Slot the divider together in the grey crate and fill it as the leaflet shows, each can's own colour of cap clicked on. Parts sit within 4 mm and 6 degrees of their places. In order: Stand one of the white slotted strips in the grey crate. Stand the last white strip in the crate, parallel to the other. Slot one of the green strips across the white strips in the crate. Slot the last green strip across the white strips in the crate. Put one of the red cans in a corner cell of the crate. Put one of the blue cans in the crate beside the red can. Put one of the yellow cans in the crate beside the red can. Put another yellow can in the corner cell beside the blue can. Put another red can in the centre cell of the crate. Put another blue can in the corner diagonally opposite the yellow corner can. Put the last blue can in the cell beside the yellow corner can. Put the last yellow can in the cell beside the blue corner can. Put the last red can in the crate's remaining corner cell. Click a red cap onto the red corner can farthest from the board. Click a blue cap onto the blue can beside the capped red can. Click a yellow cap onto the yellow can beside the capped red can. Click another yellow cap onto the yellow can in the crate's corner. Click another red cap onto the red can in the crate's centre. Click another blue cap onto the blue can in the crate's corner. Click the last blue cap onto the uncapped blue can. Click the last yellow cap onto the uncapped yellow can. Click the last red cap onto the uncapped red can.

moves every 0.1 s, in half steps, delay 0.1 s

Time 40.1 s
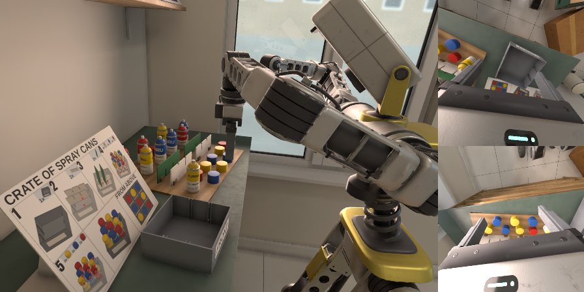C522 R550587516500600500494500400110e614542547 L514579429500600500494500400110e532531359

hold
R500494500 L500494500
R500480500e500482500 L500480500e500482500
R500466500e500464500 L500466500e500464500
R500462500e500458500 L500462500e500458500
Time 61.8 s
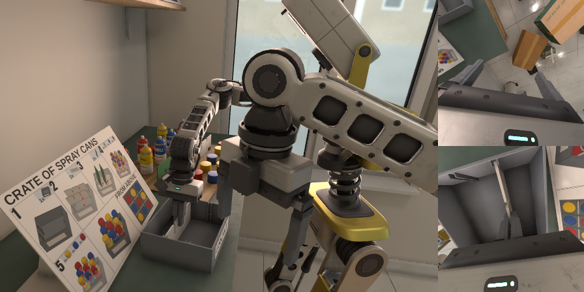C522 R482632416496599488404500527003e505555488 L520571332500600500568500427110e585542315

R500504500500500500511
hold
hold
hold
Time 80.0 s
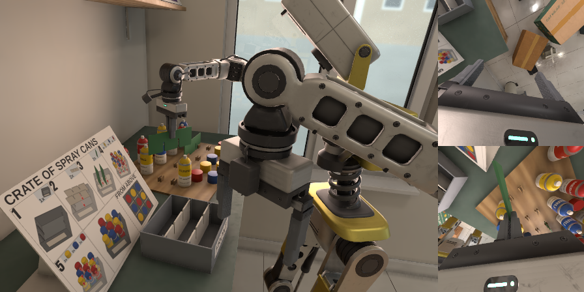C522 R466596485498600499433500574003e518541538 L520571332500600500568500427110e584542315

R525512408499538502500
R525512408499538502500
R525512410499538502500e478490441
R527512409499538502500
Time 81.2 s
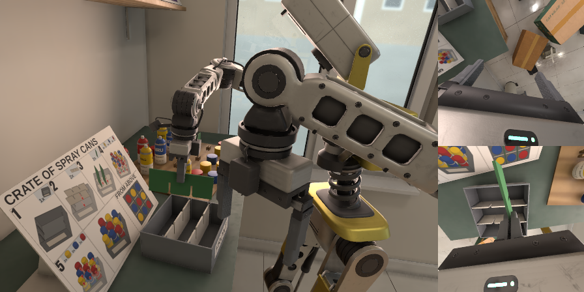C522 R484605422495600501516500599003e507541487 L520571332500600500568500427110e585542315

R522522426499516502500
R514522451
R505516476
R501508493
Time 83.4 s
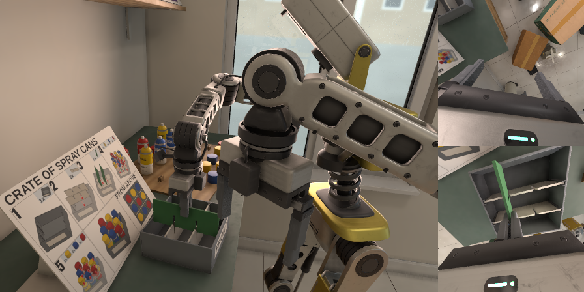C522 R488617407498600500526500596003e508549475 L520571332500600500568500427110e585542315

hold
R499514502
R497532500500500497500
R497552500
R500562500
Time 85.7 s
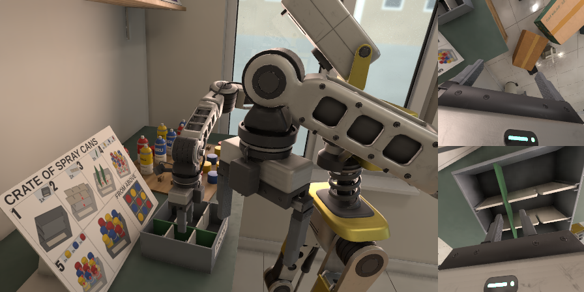C522 R488623411500600500525500597036e507550480 L520571332500600500568500427110e585542315

R511474597500478503500
R513488607502470501500
R510494610502466504500
R509496609502464504500
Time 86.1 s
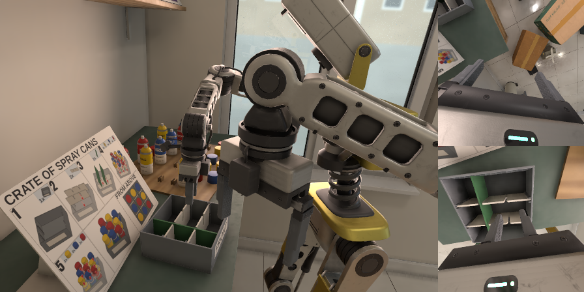C522 R490617432497600500507500600036e505544504 L520571332500600500568500427110e585542315

R507494607500464503500
R506494609500464503500
R503494609502464504500
R501494608500464506500e548492603
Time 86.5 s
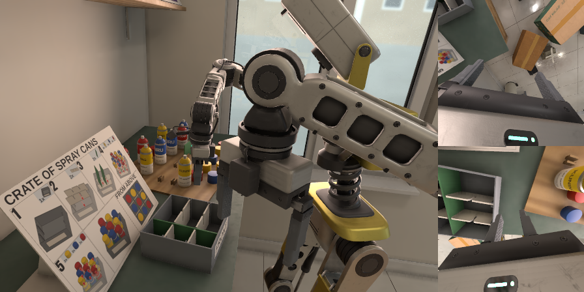C522 R492616456494600498480500598036e512543528 L520571332500600500568500427110e585542315

R497494606499464504500
R494494607500464503500
R493494608500464503500
R490494606497464503500
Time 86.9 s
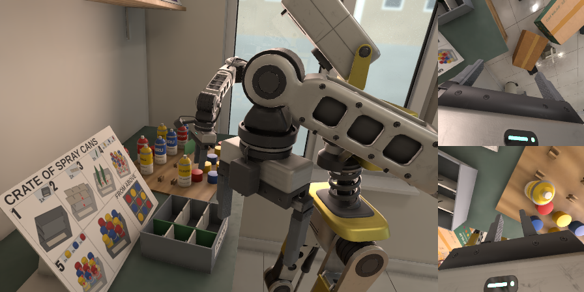C522 R491614479491599495454500589036e526544549 L520571332500600500568500427110e585542315

R486494604497464503500
R483494605499464504500
R483492605499464504500
R480492605497464503500
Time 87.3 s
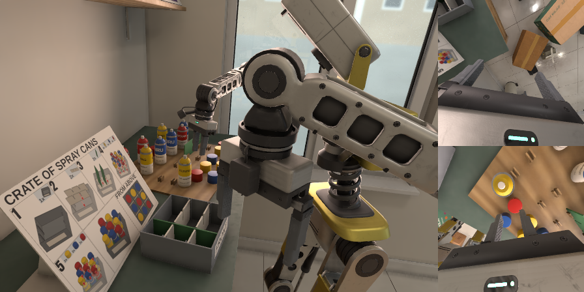C522 R489613500490599491434500575036e539548560 L520571332500600500568500427110e585542315

R477494605497464503500
R474496602497464503500
R473494601497464503500
R471492603497466503500
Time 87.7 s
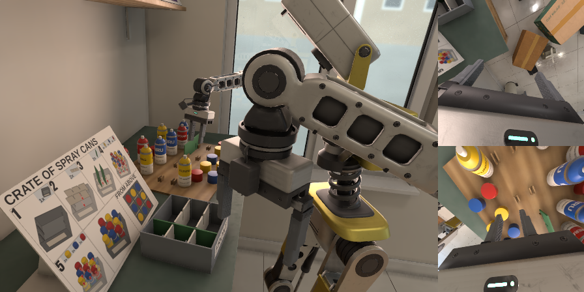C522 R483611526491598485414500552036e553552567 L520571332500600500568500427110e585542315

R470492601499470502500
R472496595499478502500e492492493
R476496582499484502500
R483494559
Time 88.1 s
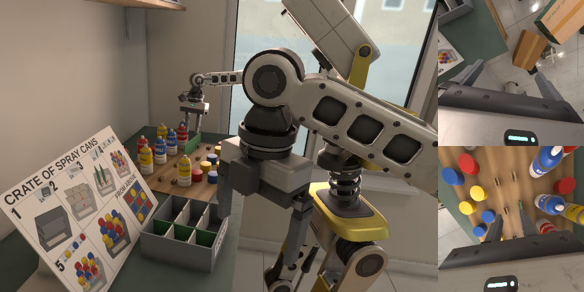C522 R478610545493598481406500535036e553551567 L520571332500600500568500427110e585542315

R490498536
R494500516
hold
R500500500
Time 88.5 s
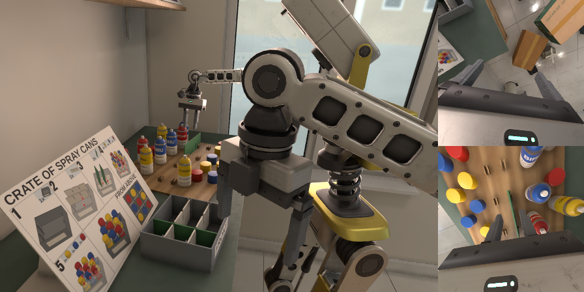C522 R476609554493598481405500532036e551551567 L520571332500600500568500427110e585542315

hold
hold
R503512508504500498478
R507526519510500495500
R511546533519500493500
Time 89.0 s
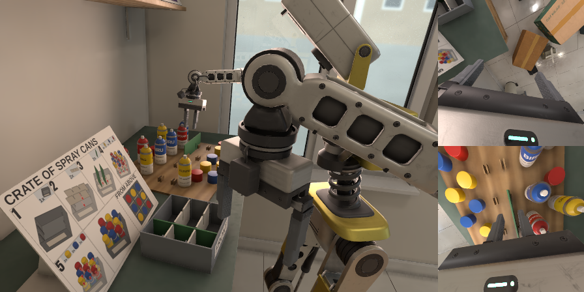C522 R476611556494598483405500532014e551551567 L520571332500600500568500427110e585542315

R514560542526500491500
R511570533522500493500
R505570518514498496500
R502554507
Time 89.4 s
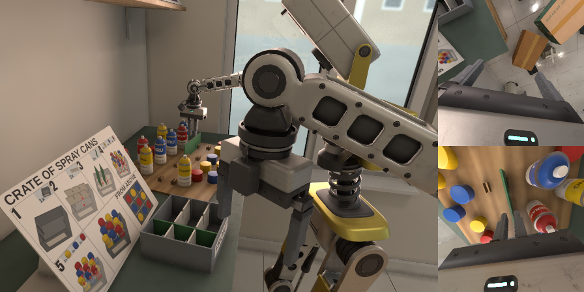C522 R478625563500600499405500532014e548553565 L520571332500600500568500427110e585542315

R502532501
R500514500
R500504500
hold
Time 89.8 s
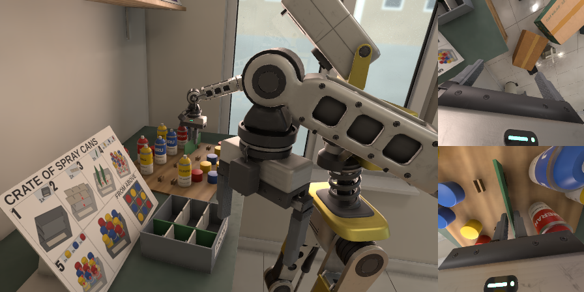C522 R479631563500600500405500531014e547554565 L520571332500600500568500427110e585542315

R500500500500500500486
hold
hold
hold
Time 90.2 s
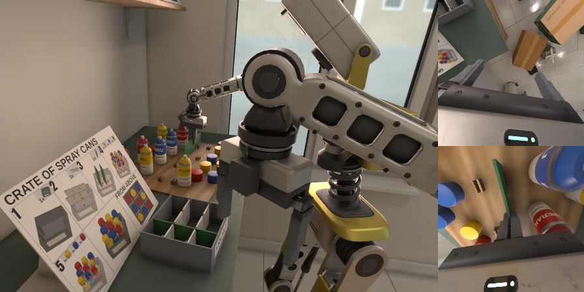C522 R479631563500600500405500531003e547554565 L520571332500600500568500427110e585542315

hold
hold
R500482500
R501462496
R510444479500498500500
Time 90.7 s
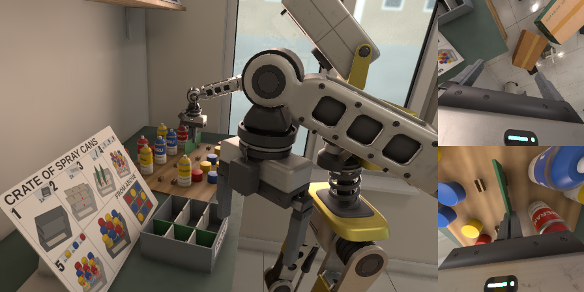C522 R479628563500600500405500531003e548554565 L519571332500600500568500427110e585542315

R521434460500494500500
R534450437500486500500
R546474418498478499500
R548488409498470499500
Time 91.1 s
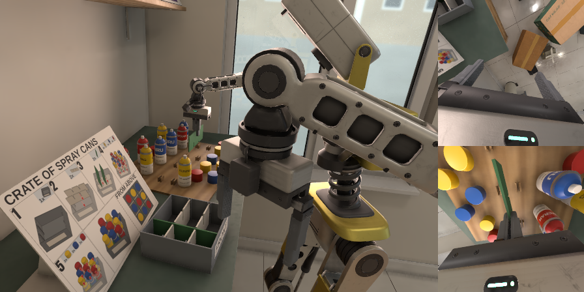C522 R484617552499600500403499524003e554552568 L520571332500600500568500427110e585542315

R548492409498466499500
R548494409497464497500
R546494408497464497500
R542494407497464500500
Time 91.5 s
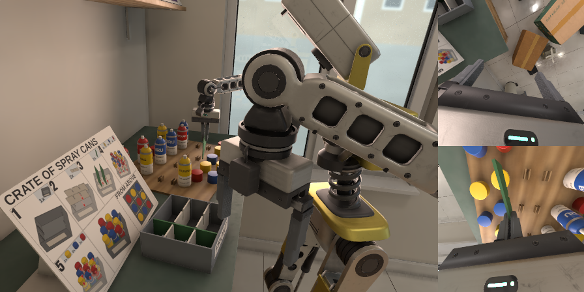C522 R495615532500600499400500498003e557553569 L520571332500600500568500427110e585542315

R538494405497464500500e472484489 Le499500502
R533494404497464497500
R529490403498464499500
R526492400498464499500
